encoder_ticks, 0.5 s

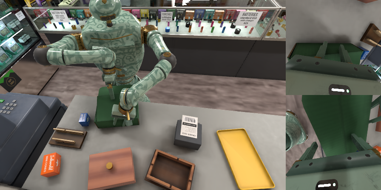R joints 126 15 -98 115 -121 100 -19, 458 -9 950, 32 -1 -95, 95 -2 32, 110. L joints 107 16 -94 67 -98 81 22, 641 19 900, 8 -38 -92, -6 -92 38, 39. Torso joints 207. Base. Camera 1032 159 1601, -63 0 -78, 7 100 -6
3478,2213,932,3356,666,3183,1828,110,3271,2233,981,2805,935,2966,2303,39,207,0,0,2048

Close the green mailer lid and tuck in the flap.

3454,2203,886,3382,582,3153,1894,110,3271,2232,981,2805,935,2966,2302,39,207,0,0,2048
